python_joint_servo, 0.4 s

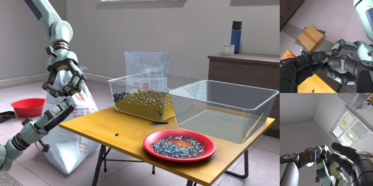R joints -5 110 34 90 77 130 -38, 534 282 150, 67 43 60, -28 90 -33, 23, tips 0 -23 176, 15 22 178, -15 22 178. L joints 29 16 4 122 34 43 -72, 538 275 194, 38 -59 -71, -92 -18 -34, 5, tips 0 15 158, 15 -9 159, -15 -15 160. Torso joints 99. Camera 1025 -542 442, -25 93 -25, 96 26 1
right.servo_j([-0.095, 1.913, 0.591, 1.564, 1.351, 2.262, -0.672])
right.gripper.move(0.023)
right.move_thumb(0.000, -0.023, 0.176)
right.move_index(0.015, 0.022, 0.178)
right.move_middle(-0.015, 0.022, 0.178)
left.servo_j([0.505, 0.278, 0.069, 2.137, 0.593, 0.743, -1.263])
left.gripper.move(0.005)
left.move_thumb(0.000, 0.015, 0.158)
left.move_index(0.015, -0.009, 0.159)
left.move_middle(-0.015, -0.015, 0.160)
torso.move(0.099)

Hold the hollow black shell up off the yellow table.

right.servo_j([-0.096, 1.907, 0.591, 1.570, 1.359, 2.258, -0.671])
right.gripper.move(0.024)
right.move_thumb(0.000, -0.024, 0.176)
left.gripper.move(0.002)
left.move_thumb(0.000, 0.014, 0.158)
left.move_middle(-0.015, -0.013, 0.159)
